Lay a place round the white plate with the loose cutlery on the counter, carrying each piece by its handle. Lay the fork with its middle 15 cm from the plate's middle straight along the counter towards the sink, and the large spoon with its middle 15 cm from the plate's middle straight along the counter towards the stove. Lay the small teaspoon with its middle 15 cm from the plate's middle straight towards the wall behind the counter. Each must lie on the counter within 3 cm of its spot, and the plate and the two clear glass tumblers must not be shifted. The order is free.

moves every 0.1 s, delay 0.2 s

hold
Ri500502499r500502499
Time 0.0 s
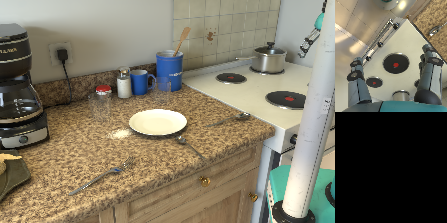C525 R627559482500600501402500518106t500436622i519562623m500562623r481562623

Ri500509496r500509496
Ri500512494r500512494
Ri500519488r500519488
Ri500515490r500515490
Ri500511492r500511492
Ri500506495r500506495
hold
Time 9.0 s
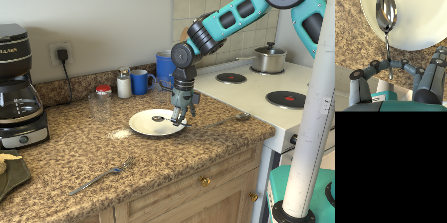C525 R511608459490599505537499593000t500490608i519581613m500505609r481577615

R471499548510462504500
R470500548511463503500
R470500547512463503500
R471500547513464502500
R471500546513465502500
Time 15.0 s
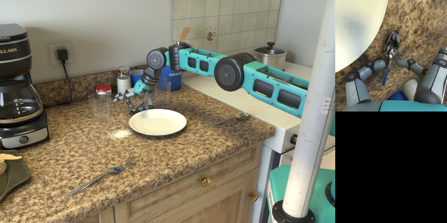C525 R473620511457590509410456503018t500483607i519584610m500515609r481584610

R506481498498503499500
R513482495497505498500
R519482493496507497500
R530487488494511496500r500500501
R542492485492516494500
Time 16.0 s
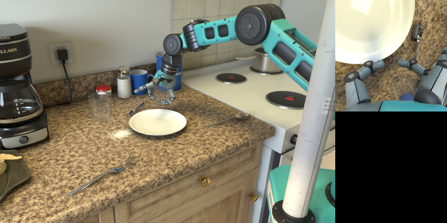C525 R498609502471595506413471540023t500480607i519586608m500518609r481586609

R559500478493525490500
R558500478494524490500
R554500480495523490500
R546501483497520491500
R535500486498515493500
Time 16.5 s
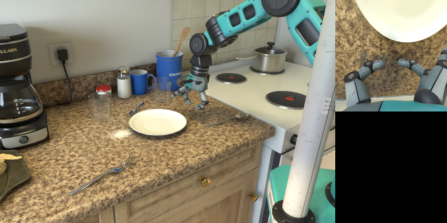C525 R529609489489599503437491577023t500480607i519586608m500518609r481585609

R524500491498510495500
R513500496499505497500
R505501498500502499500
hold
hold
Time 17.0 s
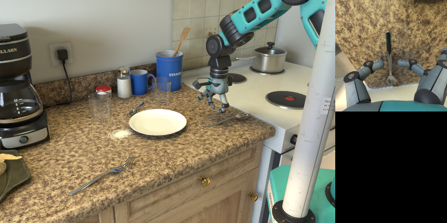C525 R546609483499600500457500590023t500480607i519586608m500518609r481585609

hold
R500505500500500499500
R500511500
R499518500
R499523500
R500525500499500500500
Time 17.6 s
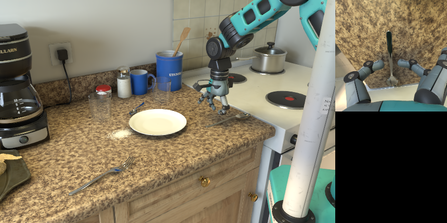C525 R547611483500600500458500591023t500480607i519586608m500518609r481585609

R500523500
R500517500
R500511499
R500505500
hold
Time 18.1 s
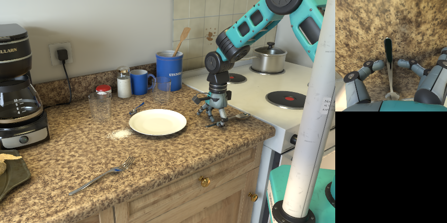C525 R546622483500600499458501591023t500480607i519586608m500518609r481585609

Rt500500501r500503497
Rm500501501r500501499
Rt500501501m500499501
Rt500505501m500496501
R500502500
Rm500496501
Rt500503501m500496501
Rt500503500m500496500
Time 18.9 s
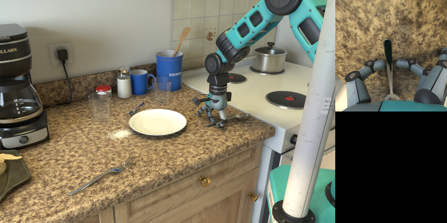C525 R546623483500600500458500591017t500483607i519586608m500515609r481586609

Rm500496500
Rt500503500m500496500
Rt500503501m500496501
Rt500500499m500499500
Rt500503498i500496503m500494496r500498501
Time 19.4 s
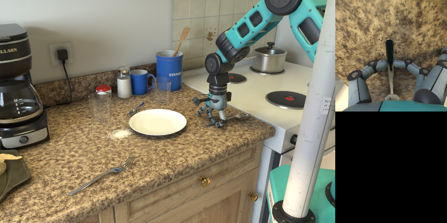C525 R546623483500600500458500591008t500487607i519586608m500510609r481586609

Rt500506496i500495504m500489493r500496504
Rt500507496i500495504m500488493r500493506
Rt500506497i500495504m500491496r500493506
R501502499499500499500t500503499i500495504m500496499
R501500499t500502500i500495504m500497499r500495504
R501497499r500497502
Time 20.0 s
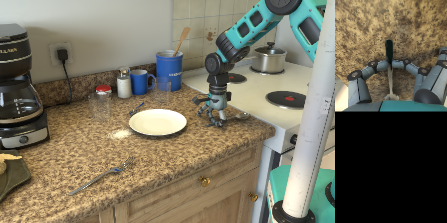C525 R546623483500600501458499591005t500488606i519584610m500507608r481584611

R501489499
R500480499
R500473500t500503499i500497502m500496499r500503498
R500472500
R500477500i500499501
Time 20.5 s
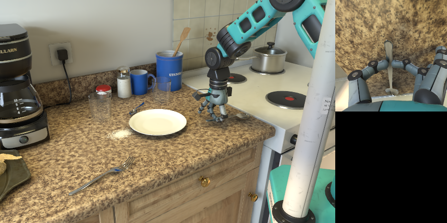C525 R546617483501600500458500591004t500488607i519580614m500507608r481577616

R500485500
R500492500t500504498
hold
hold
hold
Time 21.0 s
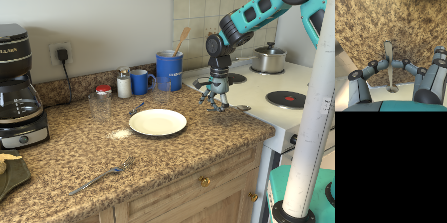C525 R546608483501600500458501591004t500488608i519578615m500507608r481581613

hold
R500500500500498500500
R499500501500495500500
R499500502500491500500
R498500503500484500500
R498500504500478500500
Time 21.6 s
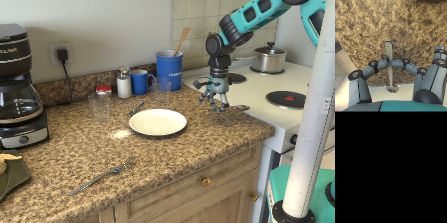C525 R546608483500600500454501589004t500488608i519578615m500507608r481581613

R497500505500472500500
R497500506500468500500
R496500506499465500500
R496500506499463500500
R496500506500463500500
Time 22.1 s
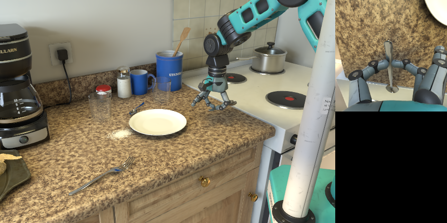C525 R545608485501600500418501558004t500488608i519578615m500507608r481581613

R496500506500463500500
R496500507500462500500
R496500507500462500500
R496500506500463500500
R496500506499463500500
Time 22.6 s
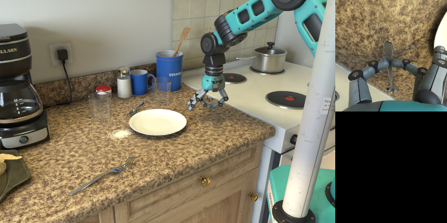C525 R543609489501600500400501494004t500488608i519578615m500507608r481581613

R497501506499464500500
R497503506500465501500
R497508505500470501500
R497514505500475500500
R498519504500481500500
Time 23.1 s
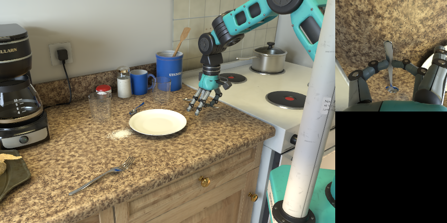C525 R541609492500600500424500435004t500488608i519578615m500507609r481581613

R499521502500487500500
R499521501500493500500
R499517501501496500500
R500511500
R500506500
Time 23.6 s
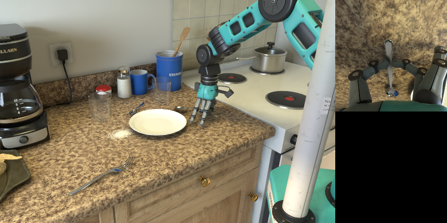C525 R540619493500600500444500417004t500488608i519578615m500507608r481581613

hold
hold
hold
R500502500499500500500t500502499m500498500
Rt500499500m500499500
R500502500m500501500
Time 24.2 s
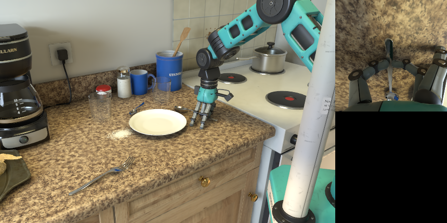C525 R540622493500600501445500417004t500488608i519579615m500507609r481581613

Rt500499500
Rt500499500m500502500
Rt500498500m500502500
Rt500494500i500500501m500506500
Ri500504497m500507500r500502498
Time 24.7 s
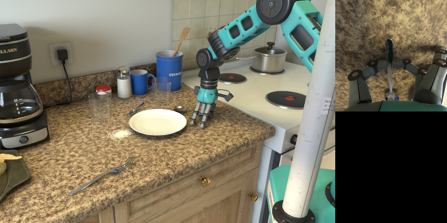C525 R540622493500600499445499417006t500487608i519579614m500508609r481582613

Rt500497500r500503497
R500500500t500501500i500504497m500502500r500503497
R500497500t500498500i500505496m500503500r500504496
R500491499i500505495m500503500r500505496
R499483499501501500500r500505495
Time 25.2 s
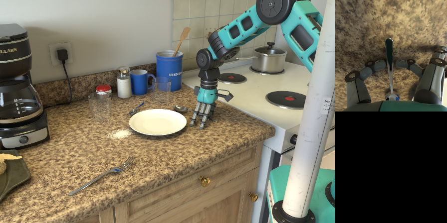C525 R540622493500600499445499417017t500483608i519581613m500515609r481581613

R497477497501502500500r500503498
R494474493500504500500i500502498r500503497
R489478488499507500500i500502498
R483486482499510500500i500502498r500502498
R476493475500514500500
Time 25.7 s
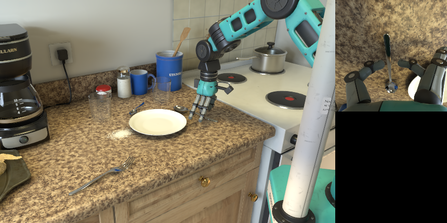C525 R539613492500600500442500418022t500481608i519583611m500518609r481584610

R470497467500518501500i500502498
R464500461499522501500i500502498
R461501457499524501500i500504496
R458500454499526500500
R456500452499527500500
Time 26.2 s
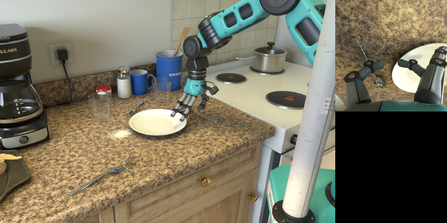C525 R525609478499600499422499438023t500481608i519582612m500518609r481586608

R456500452498527501500
R456500452498527501500
R456500453499527501500
R455500452499527501500
R457500453498527501500
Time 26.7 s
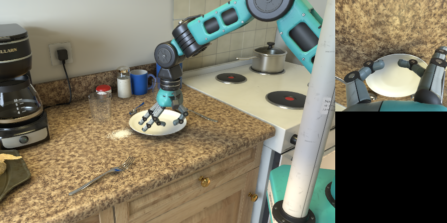C525 R503609453498600497402497481023t500481608i519582612m500518609r481586608

R456500452498527500500
R457501453498527500500
R457500453498527500500
R458500455498526501500
R461500458498524501500
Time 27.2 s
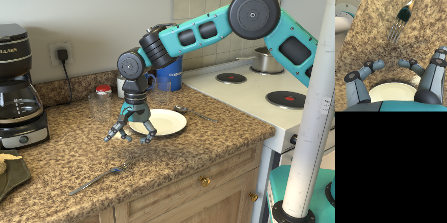C525 R479609428496600496404497529023t500481608i519582612m500518609r481586608

R466500463498521500500
R472500469498517500500
R479501476498513500500
R485500484499510500500
R490500490500506500500
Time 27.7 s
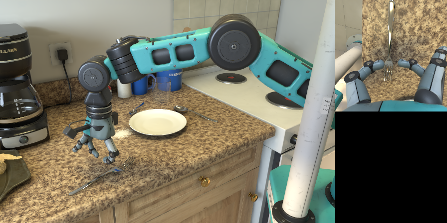C525 R460609408494600494424499564023t500481608i519582612m500518609r481586608

R495500495500503501500
R498500498
hold
hold
hold
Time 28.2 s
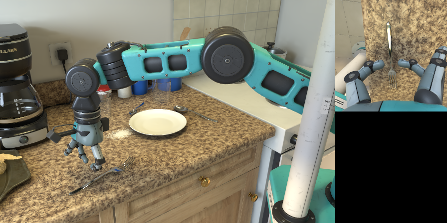C525 R455609403493600494431500572023t500481608i519582612m500518609r481586608

R499505500499500500500
R499511499
R499519499499499500500
R499524499499499501500
R499525500
R499522500
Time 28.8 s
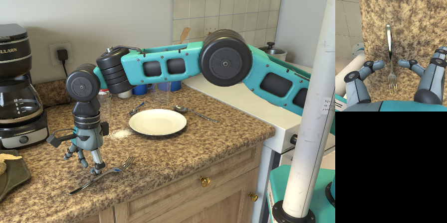C525 R455614402493600493430500572023t500481608i519582612m500518609r481586608

R499516500
R500511500
R501506499
Ri500504496
Ri500504496m500500501r500499501
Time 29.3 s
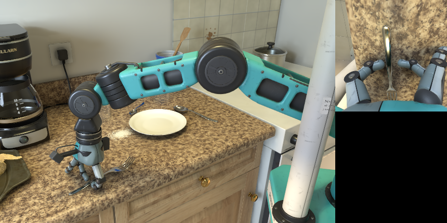C525 R454623402492599492430500572022t500481608i519583612m500518609r481587608

R500504500i500505496
Ri500505495
hold
Rt500501501i500502498m500499501
Rt500504501m500496501
R500503500
Rt500504501m500496501
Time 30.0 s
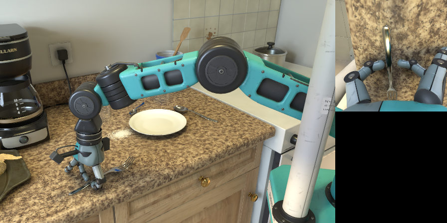C525 R454623402492599493430500572022t500481607i519585610m500517608r481587608

Rm500496501
R501503500t500503501m500496501
Rm500496500
Rt500503500m500495500
R500503500t500503500i500502498m500495500
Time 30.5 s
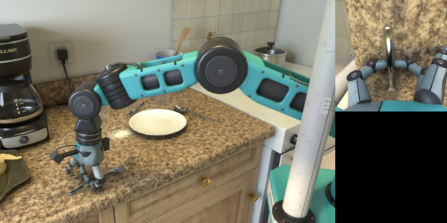C525 R454623402492599493430500572011t500486607i519584610m500512609r481587608

Rt500499500m500500501
Rt500502499i500501499m500496498r500498502
Rt500505497i500499501m500491494r500495504
Rt500508496i500496503m500488492
Rt500507496i500494505r500495504
Rt500508496i500494505m500488494r500495504
R501500499m500489495r500495504
R501497499t500505498i500494504m500493498r500495504
